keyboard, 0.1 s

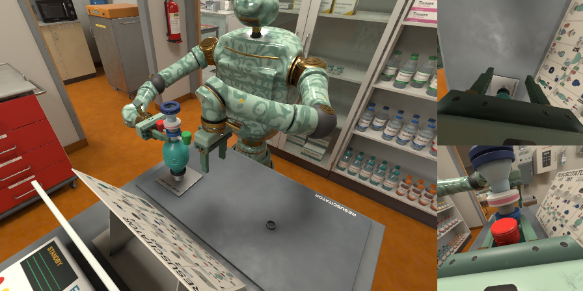R -142 413 589, 80 1 -60, -60 0 -80, 38. L -6 433 489, 0 100 0, -62 0 -78, 69. Base. Camera 625, 1 61 79, 100 -2 0

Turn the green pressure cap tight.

R> a1 r1 w1 x9
